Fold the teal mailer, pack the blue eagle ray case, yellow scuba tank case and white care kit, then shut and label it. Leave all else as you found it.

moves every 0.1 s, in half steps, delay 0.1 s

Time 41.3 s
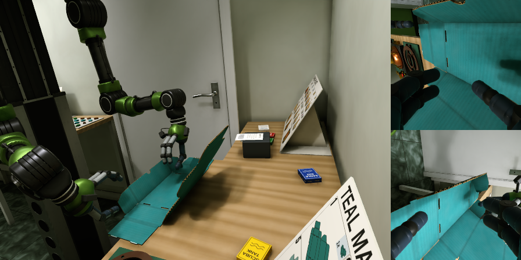C518 R428590396540544580508411545072t500454646i512544647m488544647e346542420 L470592433478571433541569560036t500526645i512473646m488473646e404541510

R451518526527498482500t500491500i500510500m500510500 L509576473514498493500t500496501i500505500m500505500
R461516539526500481500t500497500i500504500m500504500 L506574486t500495500i500505500m500505500
R477512553526500476500t500490500i500511500m500511500 L502562495505500497500t500495500i500505500m500505500
R487508560523502475500 L501546502t500497499i500502499m500502499
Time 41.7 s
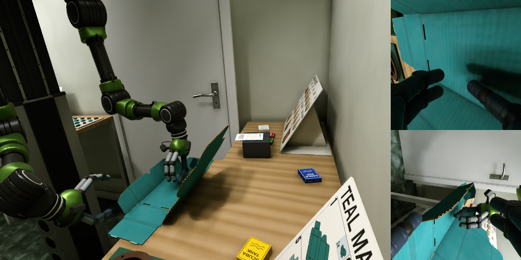C518 R421593401543528585499405532085t500448646i512551647m488551647e344541424 L471604430480576438542564564027t500522646i512478647m488478647e407541507

R495504545515502481500 L499526503t500493498i500506499m500506499
R496502524508502489500 Lt500493498i500509498m500509498
Li500508498m500508498
Lt500510504i500498501m500498501
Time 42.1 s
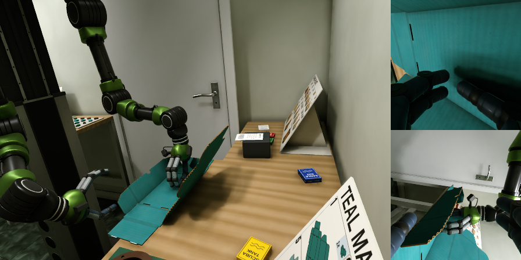C518 R420593408546516587489403523099t500441646i512558647m488558647e342540427 L472608430481576438543563565006t500508641i512485645m488485645e408540506

Lt500515506
Lt500518507
Lt500519506
R503500501 Lt500520505
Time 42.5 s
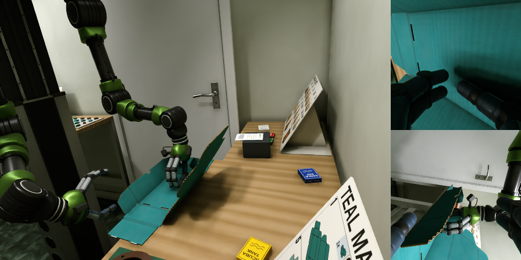C518 R420593408547516587489403523100t500441646i512558647m488558647e342540428 L472607430481576438543563565011t500510643i512482646m488482646e408540506

R503502501 Lt500521505
Lt500522506
Lt500524506
Lt500525506
Lt500526506
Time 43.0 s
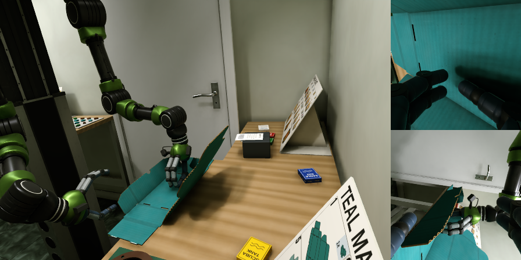C518 R420593408547516587489403523100t500441646i512558647m488558647e342541427 L471607430481576438543563565013t500512643i512482646m488482646e408540506

Lt500528506
L500514504t500529506
L500516504t500530505
L500518504t500532505
Lt500533505
R503500501 Lt500534505
Lt500536505
Lt500537505
Lt500538505
R513500505 Lt500539505
R529500510 L501520506
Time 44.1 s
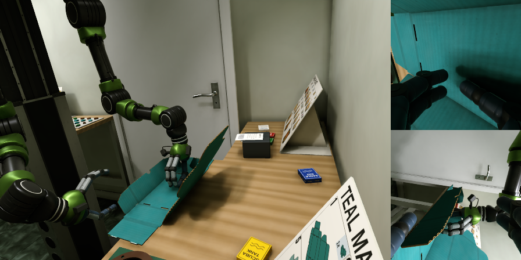C518 R420593408547516587489403523100t500441646i512558647m488558647e342541427 L471607429481576438543564564015t500513643i512482646m488482646e409540506

R549494505
R565482488
R577472480
R586470485
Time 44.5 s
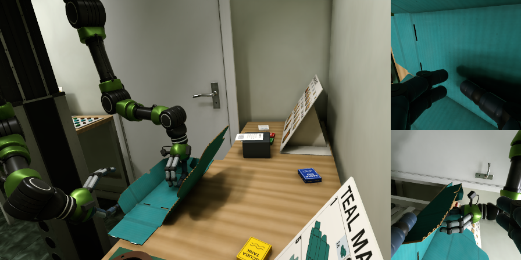C518 R426592408546516587489403523100t500441646i512558647m488558647e343541424 L471607429481576438543564564015t500514643i512482646m488482646e409540506

R588480508
R587492531
R572504556499502498500
R551514573
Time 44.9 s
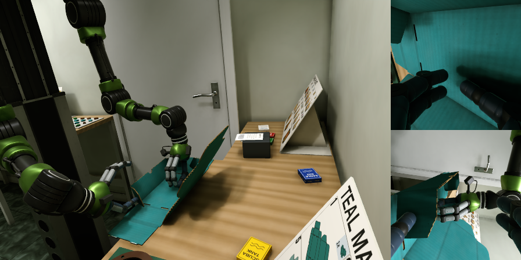C518 R442588409546516587489403523100t500440646i512558647m488558647e350542416 L471607429481576438543564564015t500514643i512482646m488482646e408540506

R524520580
R499522576
R490518556
R492510533
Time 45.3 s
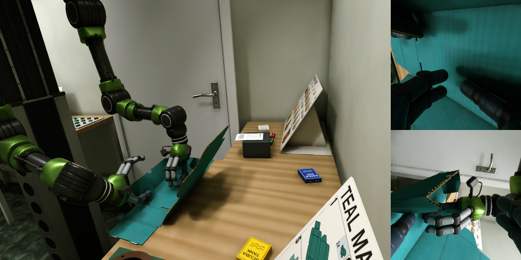C518 R446591420547516587489404524100t500441646i512558647m488558647e347542418 L471607429481576438543564564015t500514643i512482646m488482646e409540506

hold
R502502504
R506496481t500501500
R513486449
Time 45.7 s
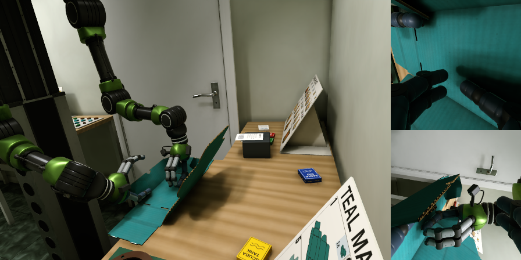C518 R445592424547516587488404524100t500441646i512558647m488558647e344542419 L471607429481576438543564564015t500514643i512482646m488482646e409540506

R518480413499500498500
R516484392497500495500
R512494383495500489500
R510500379491500482500t500499500
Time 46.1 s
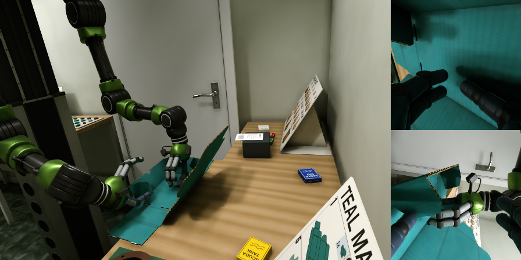C518 R447590412548515587487404524099t500441646i512558647m488558647e350542416 L471607429481576438543564564015t500514643i512482646m488482646e409540506

R519506384489500478500
R533510390487500478500
R557510403488500479500
R582512417489500481500
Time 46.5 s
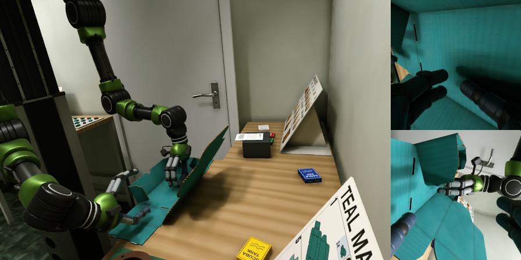C518 R450590392549514586476407529100t500441646i512558647m488558647e360541407 L471607429481576438543564564015t500514643i512482646m488482646e409540506

R591518458491500487500
R583530515494500492500
R546522553
R496496560499502503500
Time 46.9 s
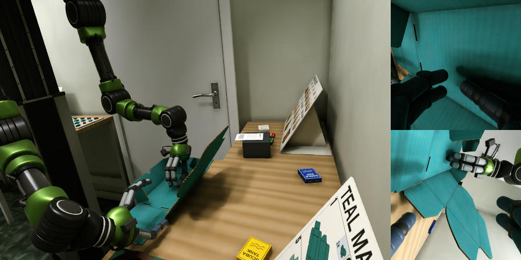C518 R463593383550513586467412533100t500441646i512558647m488558647e372538396 L471607429481576438543563564015t500513643i512482646m488482646e408540506

R462470554503502510500
R455458558511502522500 L501518506
R470466570513500527500
R491480582514500524500t500502500
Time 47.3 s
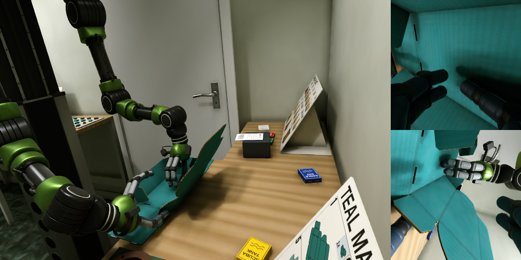C518 R460590393550515585471410532101t500440645i512558647m488558647e365540404 L471607429481576438543564564015t500514644i512482646m488482646e409540506

R514498587509498518500
R536510583
R550520567
R560526544
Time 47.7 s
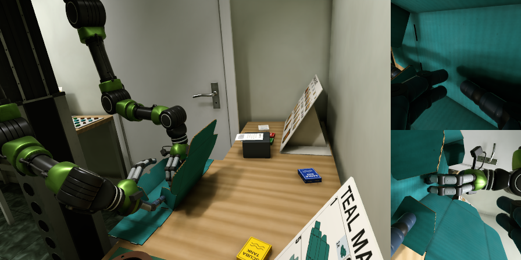C518 R461589406548516586482405527100t500441645i512558647m488558647e361541409 L471607429481576438543564564015t500514644i512482646m488482646e409540506

R551522526
R532514511
hold
hold
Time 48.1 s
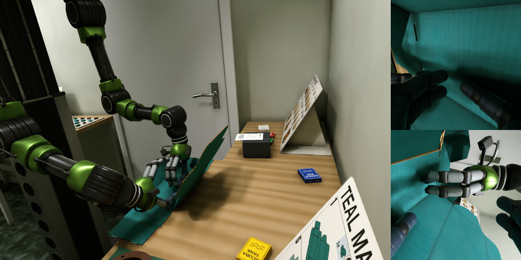C518 R469592412548515587483405526099t500442645i512558647m488558647e367540407 L471607429480576438543564564015t500514644i512482646m488482646e408540506

R484494490
R453480472
R418476456501500502500
R396484446
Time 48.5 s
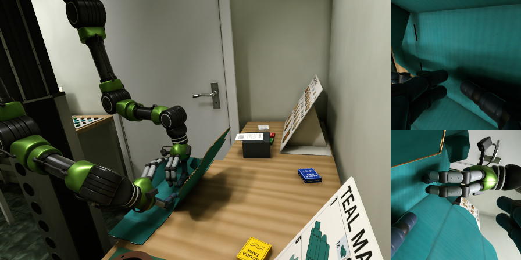C518 R466591411548516586483405527099t500442645i512558647m488558647e365541407 L471607429480576438543564564015t500514644i512482646m488482646e409540506

R406498455504500503500t500499500
R442502473
hold
hold
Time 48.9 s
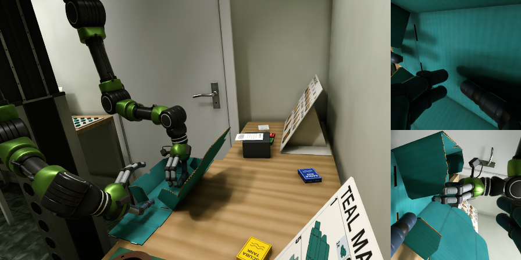C518 R451589403548515586484405526100t500441645i512558647m488558647e357542411 L471606429481576438543564564015t500514644i512482646m488482646e409540506

R503502501
hold
hold
hold
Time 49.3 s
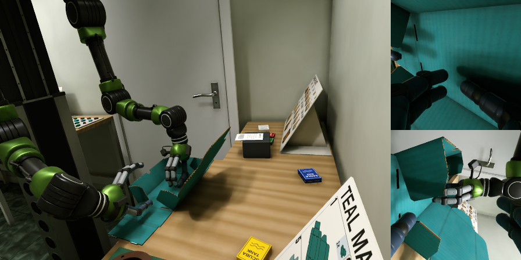C518 R450589402548515587484405525100t500441645i512558647m488558647e356542411 L471606429480576438543564564015t500514644i512482646m488482646e409540506

R506502499
hold
hold
hold
hold
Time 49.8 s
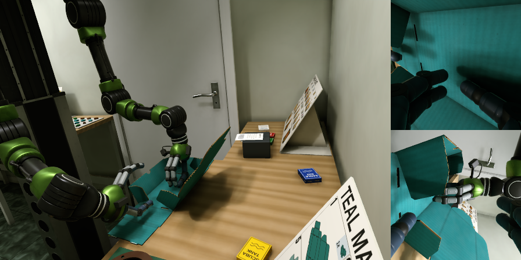C518 R450589402548515587484405525100t500441645i512558647m488558647e357542411 L471606429480576438543564564015t500514644i512482646m488482646e409540506

R477490476
R451480455503502501500t500501500
R419482466509508505500t500505500i500497500m500497500
R399496498519514506500t500503500
R387516524526518507500t500504500i500497500m500497500
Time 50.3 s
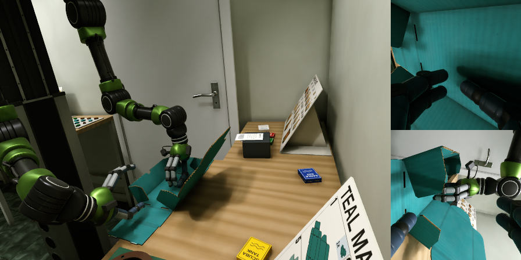C518 R443587397549514586485404524098t500442645i512558647m488558647e355542412 L471607429480576438543564564015t500514644i512482646m488482646e409540506

R391536531528522506500t500501500i500497500m500497500
R412564525528526502500t500504500
R443588515524532499500t500502500i500497500m500497500
R494590496520540490500t500504500
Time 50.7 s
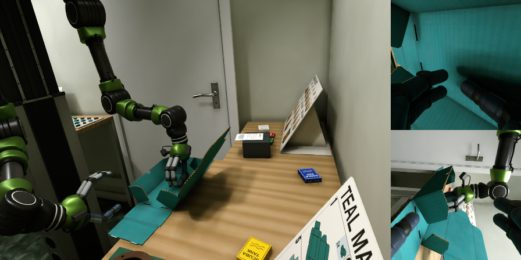C518 R423594401561501579491401509090t500447645i512554647m488554647e345541425 L471606429481576438543564564015t500514644i512482646m488482646e409540506

R535576481512544488500t500499500
R543546479505532488500t500499500
R529522486502518495500
hold
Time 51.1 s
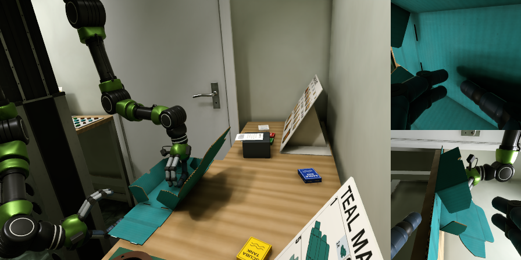C518 R426605398576491565485401503088t500447645i512552647m488552647e347541423 L471606429481576438543564564015t500514644i512482646m488482646e409540506

hold
hold
hold
hold
